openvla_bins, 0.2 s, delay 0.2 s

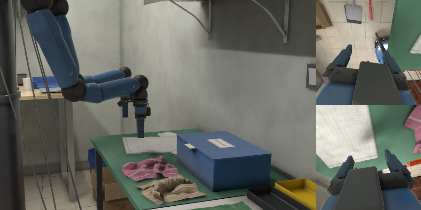R -79 123 1793, 0 98 18, 9 18 -98, 94. L -183 47 2213, 0 98 18, 9 18 -98, 94. Base. Camera 1334, 0 -98 -18

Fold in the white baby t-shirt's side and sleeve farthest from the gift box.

128 128 128 128 128 128 255 128 128 128 128 128 128 255 128 133 130
